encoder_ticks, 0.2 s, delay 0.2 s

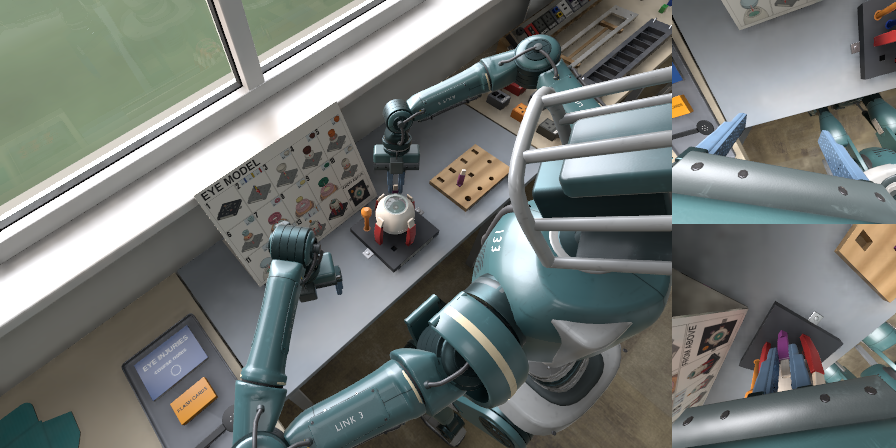R joints 101 22 -114 88 -62 69 100, 452 -49 98, -20 18 -96, -70 -72 1, 15. L joints 114 81 -98 130 -77 99 22, 319 316 213, 0 0 -100, -48 -88 0, 100. Torso joints 346. Base. Camera 15 417 970, 45 -27 -85, -63 -77 -9
3199,2297,756,3044,1341,2829,3189,15,3350,2964,929,3529,1174,3177,2298,100,346,0,0,2048

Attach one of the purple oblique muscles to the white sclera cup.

3196,2282,744,3063,1335,2800,3214,7,3351,2964,930,3529,1175,3178,2298,100,345,0,0,2048
